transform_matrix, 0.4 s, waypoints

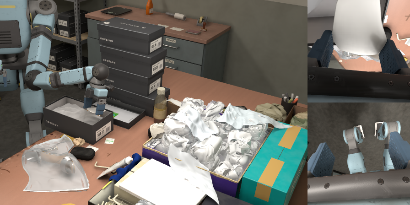R 509 45 243, 0 0 -100, 0 -100 0, 94. L 640 475 149, 19 -23 -96, 85 53 4, 80. Camera 2137 364 963, -86 23 -46, 23 97 4
right matrix: 1.000 0.000 -0.001 0.509 0.000 -1.000 0.000 0.045 -0.001 0.000 -1.000 0.243; gripper: 0.094
left matrix: -0.492 0.850 0.190 0.640 0.820 0.525 -0.228 0.475 -0.293 0.044 -0.955 0.149; gripper: 0.080

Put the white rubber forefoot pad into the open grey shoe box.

left matrix: -0.666 0.705 0.244 0.621 0.664 0.709 -0.237 0.440 -0.340 0.004 -0.940 0.134; gripper: 0.075
